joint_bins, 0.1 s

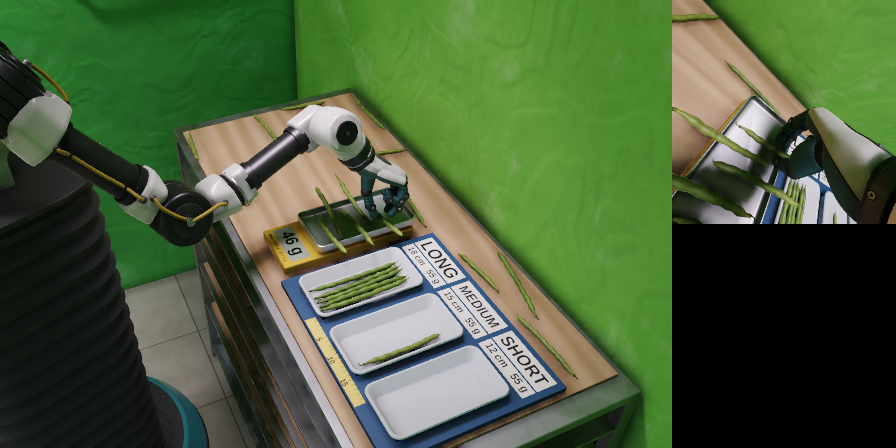R joints 30 19 76 0 -77 13, 559 -434 77, -12 -13 -98, 93 -37 -7, 19, tips 15 30 125, 24 64 125, 7 64 126, -10 40 66, -22 39 59. Torso joints 428. Base. Camera -278 -1133 966, 54 54 -65, 70 -71 0

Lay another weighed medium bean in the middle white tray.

128 127 126 127 130 128 51 128 128 128 128 128 128 128 128 128 128 128 128 128 128 128 128 128 128 128
